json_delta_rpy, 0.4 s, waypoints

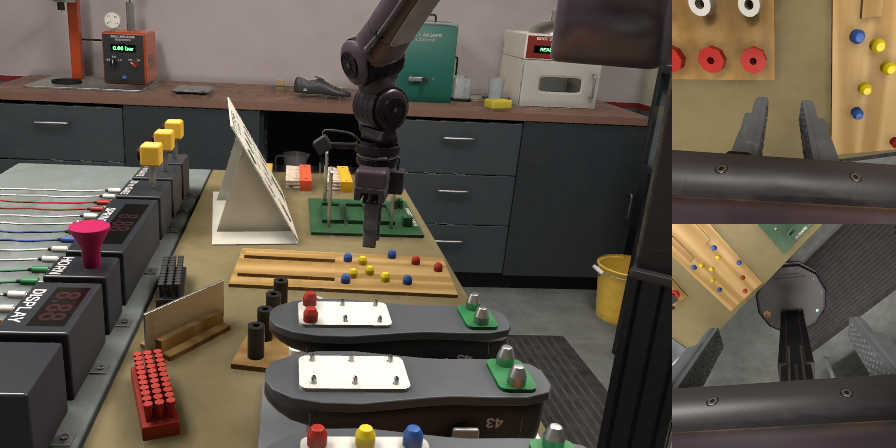R 377 23 589, 0 0 -100, 0 -100 0, 110. L 286 407 132, 0 0 -100, 40 -92 0, 27. Base. Camera -239 1269 487, 54 -78 -32, -81 -58 5

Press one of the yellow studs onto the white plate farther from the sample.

{"right": {"position": {"x": -0.5, "y": 0.4, "z": 0.0}, "rotation": {"roll": -0.1, "pitch": 0.1, "yaw": 0.0}}, "left": {"position": {"x": 33.8, "y": -114.0, "z": -80.9}, "rotation": {"roll": -0.1, "pitch": 0.0, "yaw": -0.4}}, "base": {"forward": 0.0, "left": 0.1, "turn_left": 0.0}}
